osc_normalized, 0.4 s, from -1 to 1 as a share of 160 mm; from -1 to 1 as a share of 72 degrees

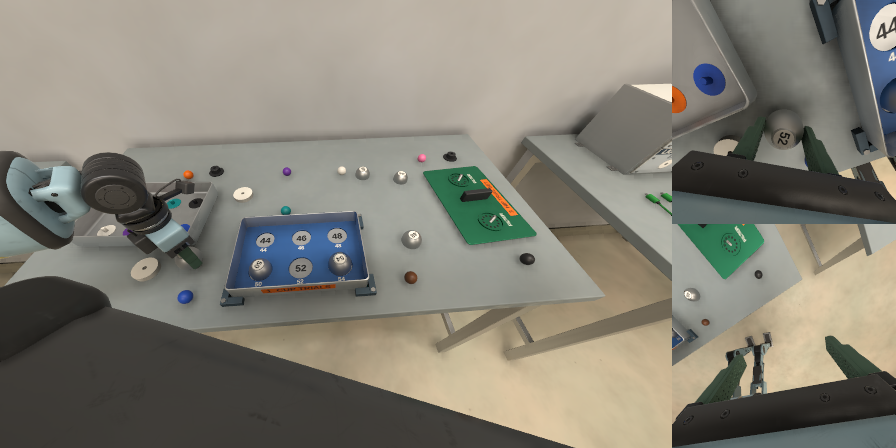R 410 -402 1150, 0 0 -100, 0 -100 0, 110. L 363 402 856, 0 0 -100, -36 -93 0, 51. Base. Camera 194 19 1287, 61 15 -78, 25 -97 0

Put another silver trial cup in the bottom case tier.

[0.000, 0.000, 0.000, 0.000, 0.000, 0.000, -1.00, 0.074, -0.371, 0.356, -0.002, 0.001, 0.017, 0.26, 0.000, 0.000, 0.000]
